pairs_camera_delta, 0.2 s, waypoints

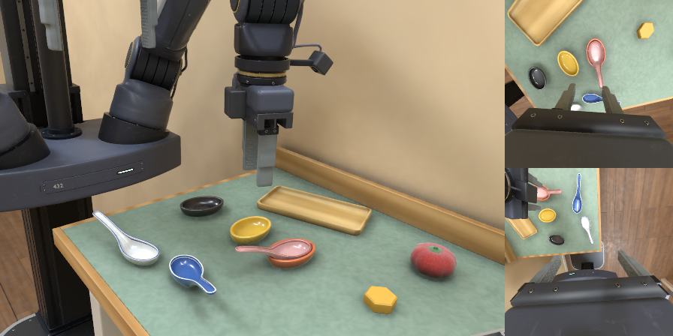R -186 -163 516, -4 93 36, -75 21 -62, 110. L 6 1 570, -4 93 37, 32 36 -88, 50. Camera 355, 4 -93 -36

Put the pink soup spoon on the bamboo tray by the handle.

L: position x=-1 y=+37 z=-17 rotation rx=+0.5 ry=-9.3 rz=-3.6
